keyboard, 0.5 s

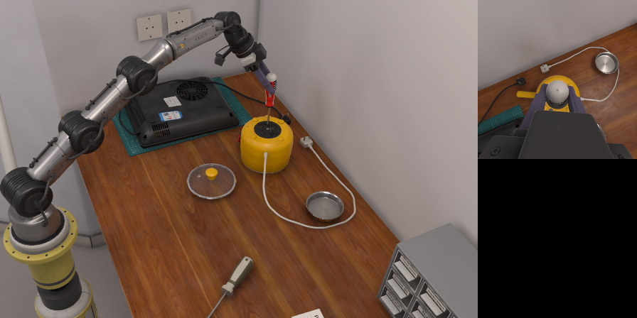R 124 898 1269, 55 84 2, -7 7 -100, 33. Camera 1934, 2 69 73, 100 -3 0

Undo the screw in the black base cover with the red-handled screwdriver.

> f6 e5 x33
